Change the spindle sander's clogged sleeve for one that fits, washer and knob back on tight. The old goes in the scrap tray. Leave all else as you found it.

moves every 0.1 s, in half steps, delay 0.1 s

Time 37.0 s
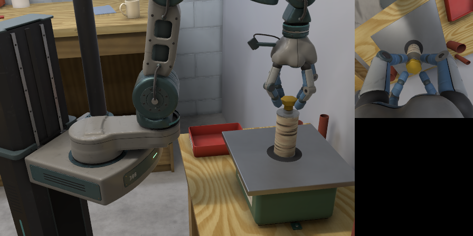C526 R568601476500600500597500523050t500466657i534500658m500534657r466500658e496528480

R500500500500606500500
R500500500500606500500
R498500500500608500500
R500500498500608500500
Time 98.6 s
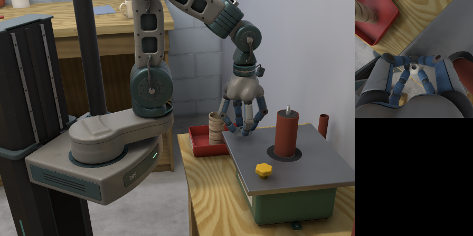C526 R543629500500600500517500401036t500474658i527500658m500528658r472500658e479527494

R500420500500462500500
R500420498500462502500
R502422498500460502500e481502495
R504424497500460502500
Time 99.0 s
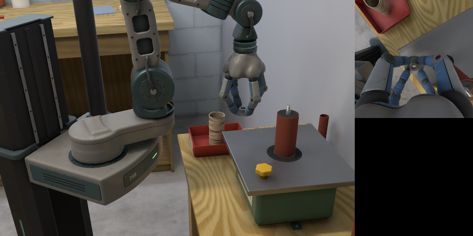C526 R543612500501600500544500410036t500474658i527500658m500528658r472500658e473528492

R509432493500462500500
R518444483498462500500
R529458474498462502500
R538470466500462502500
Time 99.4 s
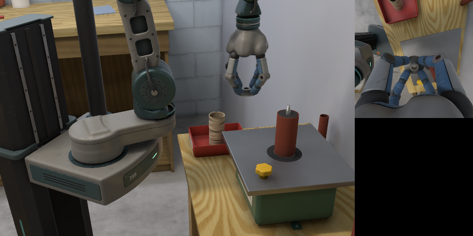C526 R545598498501600500568499427036t500474658i527500658m500528658r472500658e475528489

R546484455500462500500
R551494448500462500500
R555498446500460500500
R557500445500460500500
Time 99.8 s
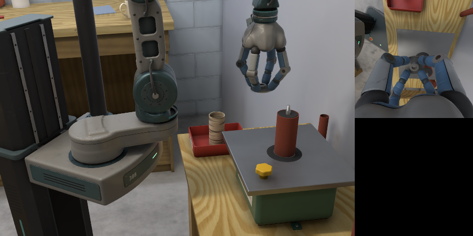C526 R557595487500600500588500452036t500474658i527500658m500528658r472500658e485527484

R555504446500462500500
R550510452500464498500
R532522469500472498500
R512530486500480498500
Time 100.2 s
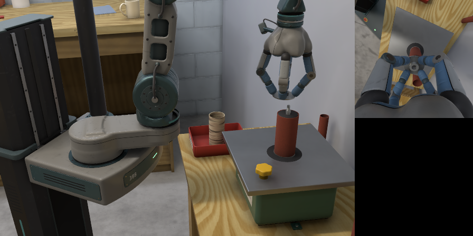C526 R567596477500600500597500475036t500474658i527500658m500528658r472500658e495528479

R502530498
R500524500
R500520500500500500500
R500520500
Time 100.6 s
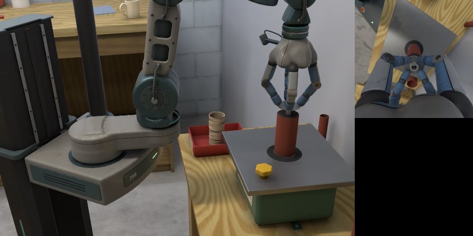C526 R568603477500600500598500481036t500474658i527500658m500528658r472500658e496528479

R498520500
R498518500
R500510500
hold
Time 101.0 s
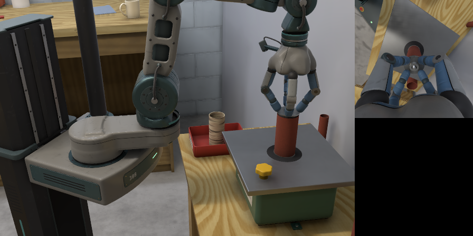C526 R567607477500600500598500481036t500474658i527500658m500528658r472500658e496528479

hold
R500500498t500511495i484500493
R500500498500498500500t500504497i492500496m500491496r508500496
R500500500500496500500t500490499i507500499m500506499r493500499
R500496500500494500500t500482500i518500500m500517500r482500500
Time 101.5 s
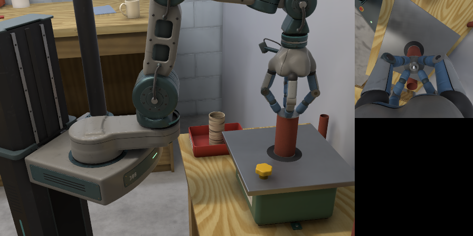C526 R567607477500600500598500482036t500474657i527500657m500528658r472500657e496528479

R500478500500490500500t500480501i520500501m500519500r480500501
R500456498500486500500t500488501i514500501r487500501
R493446493500476500500t500496500i506500500
R488448484500466500500m500502500
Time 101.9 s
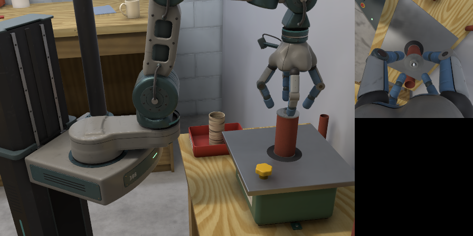C526 R567600476500600500600500491073t500454658i546500658m500546657r454500658e495528478

R477464467500462500500
R467484452500462500500
R459496443500462502500
R459500441500462502500
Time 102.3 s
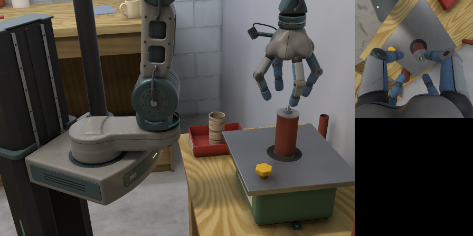C526 R561594467501600500597499523074t500454657i547500658m500547657r454500658e488527473

R461504443498462500500
R462508447498462500500
R467514454500462502500
R474522459500464502500
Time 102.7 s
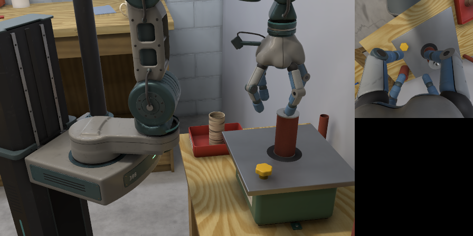C526 R553595457501600500589499546074t500454657i547500657m500547657r454500658e482527468

R479532467500464500500
R482540476500462500500
R488550484498462500500
R492558489498462500500
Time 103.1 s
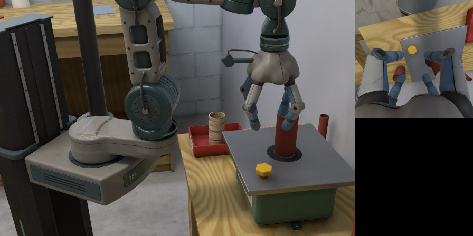C526 R549605450500600500570500572074t500454657i547500657m500547657r454500658e479527465

R495564497500462500500
R498566498500464500500
R500562500500470500500
R500550500500478498500
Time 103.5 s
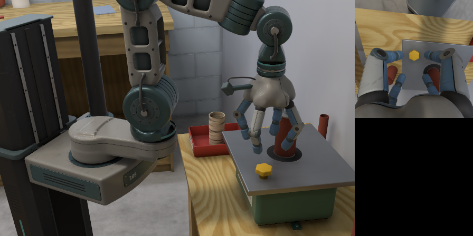C526 R548617449500600500551500586074t500454657i547500657m500547657r454500658e483527462

R500528500500488498500
R500510500
hold
hold
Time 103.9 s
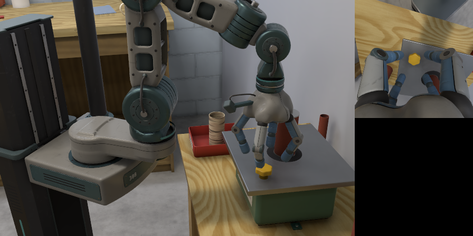C526 R548622449500600500544500590074t500454657i547500657m500547657r454500658e484527461

hold
R498514500t500505500i495500500m500495500r506500500
R498530500
R498540500t500505500i495500500r506500500
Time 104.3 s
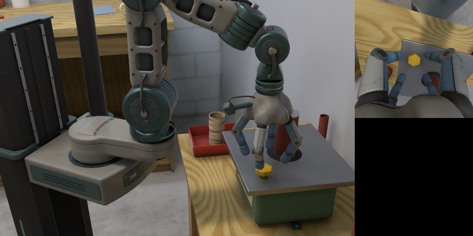C526 R548626449500600500544500590067t500458657i543500657m500544657r458500658e485527461

R500540500t500505500i495500500m500496500r506500500
R500534500t500505500i495500500m500496500r506500500
R500526500t500505500i495500500m500496500r506500500
R498514500t500505500i495500500m500496500r506500500
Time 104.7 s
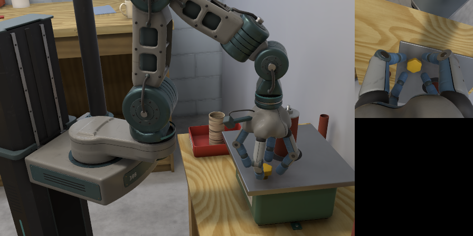C526 R548633449500600500544500590057t500464657i538500657m500539657r465500658e489528460

Rt500505500i495500500m500496500r506500500
Rt500505500i495500500m500496500r506500500
Rt500505500i495500500m500496500r506500500
Rt500505500i495500500m500496500r506500500
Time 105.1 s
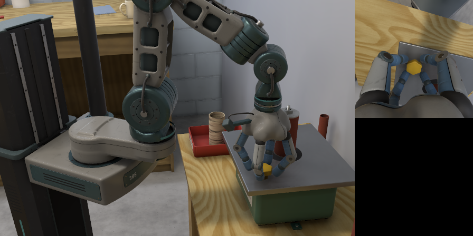C526 R548634449500600500544500590046t500470657i532500657m500535657r471500658e489528460

Rt500505500i495500500m500496500r506500500
Rt500505500i499500500m500496500r501500499
Rt500499500m500496500r500500499
Ri500500499m500496500
Rt500504499i493500498m500496499r507500498
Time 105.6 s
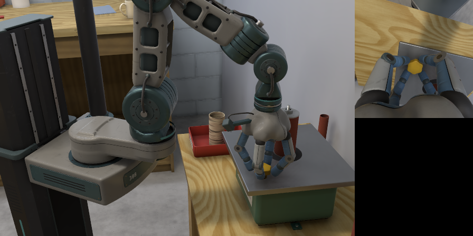C526 R548633449500600500544500590039t500472658i531500658m500530657r473500658e489528460

R500498500500498500500t500511496i484500494m500488495r516500494
R500482500500492500500t500516493i477500490m500480490r523500489
R500464500500484500500t500516493i476500489m500478489r524500488
R502452500500474500500m500479490
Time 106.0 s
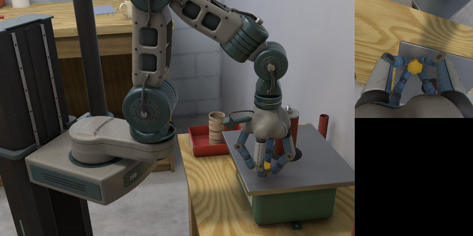C526 R548630449500600500538500592034t500475657i529500657m500528657r475500657e487527460

R500450500500466500500
R500448500500462500500e478498503
R500448500500462502500e482500503
R502448500500462502500
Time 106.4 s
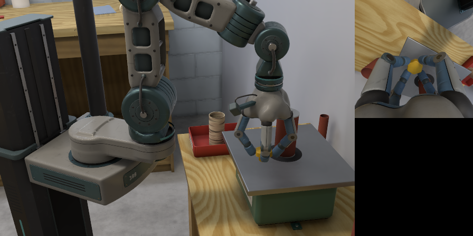C526 R548619449500600500513500599034t500475657i529500657m500528657r475500657e482527460

R500450500500462500500
R500450500500464500500
R500450502500464500500
R505454503500462500500
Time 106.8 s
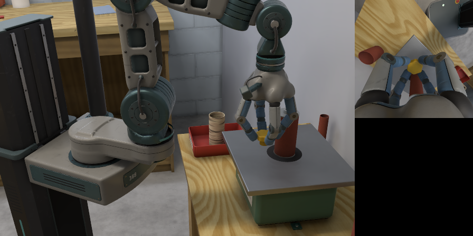C526 R548606450501600500481500598034t500475657i529500657m500528657r475500657e478527459

R505458505500462500500
R507462509500464502500
R510466515500464502500
R515472518500462500500
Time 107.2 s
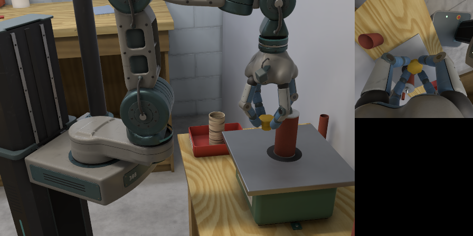C526 R550598452500600500455500589034t500475657i529500657m500528657r475500657e478527458

R515476522500462500500
R518482526500464500500
R522486529500464500500
R525490535500462500500i476501489r523501489
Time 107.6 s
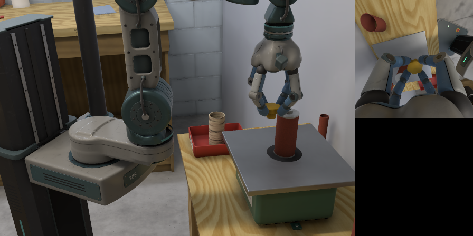C526 R554595457500600500435500576034t500475657i529500657m500528657r475500657e482527458

R525494537500462500500i476501489r523501489
R528498538500464500500i476501489r523501489
R530500540500464500500i476501489r523501489
R530500542500462500500i476502489r523502489
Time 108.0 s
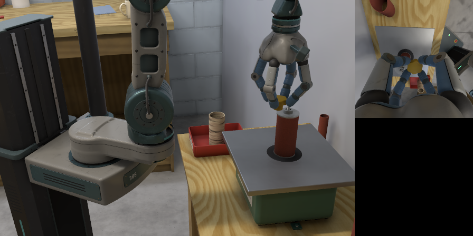C526 R560594466499600499414500551034t500475657i529500657m500528657r475500657e488528460

R530500542502462500500i476502489r523502489
R530500542502462500500i476502489r523502489
R528502538500464498500i476502489r523502489
R520510529500468498500i476502489r523502489
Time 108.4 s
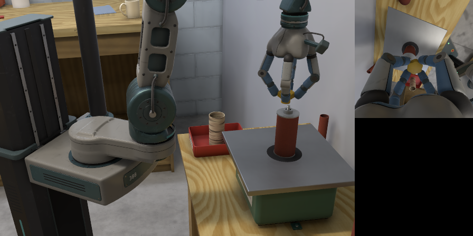C526 R567595475500600500403500526034t500475657i529500657m500528657r475500657e495529463

R510518517500474500500i476502489r523502489
R505514505500486500500i476502489r523502489
Ri476502489r523502489
Ri476502489m500480491r523502488
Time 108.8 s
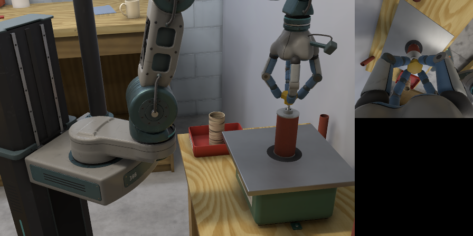C526 R568597477500600499401500517034t500475657i529500657m500528657r475500657e497529464

R498500498502500500500i476502489r523502488
Ri476502489r523502489
R500500500i476502489r523502489
Ri476502489r523502489
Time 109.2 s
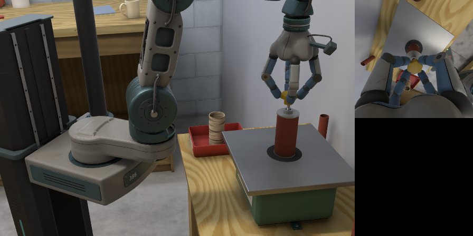C526 R568597476500600500401500517034t500475657i529500657m500528657r475500657e497529463

R500504502i476502488r523502488
R501508504i476503488r523503488
R501510504i476503488r523503488
R500510502i476503489r523503488
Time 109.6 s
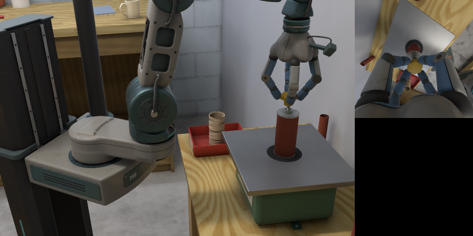C526 R568599477500600500401500517034t500475657i529500657m500528657r475500657e497529464

R500510500i476503489r524503488
R500510500500506500500i476503489r523503488
R500508500500532500500i476503489r523503488
R498502500500564500500i476503488m501480491r523503488
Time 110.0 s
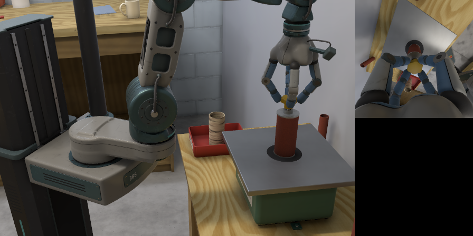C526 R568600477500600500404500526034t500475657i529500657m500528657r475500657e497529464

R498502500500590500500i476503488m501480491r523503488
R498502500500602500500i476503488m501480491r523503488
R496502503500606500500i476503489m501480491r523503488
R496502503500608502500i476503489m501480491r524503488
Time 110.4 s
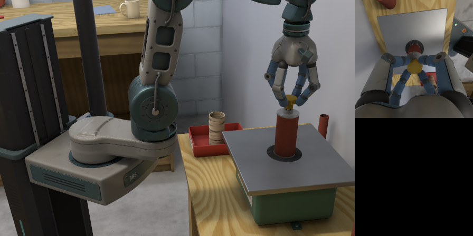C526 R568600477501600500452500588034t500475657i528500657m500528657r475500657e496529466

R496502503500608502500i476503489r524503488e499498524
R496502503500608502500i476503489m501481491r524503488
R497502505500608500500i476503489r524503488
R497502505500608500500i476503489r524503488
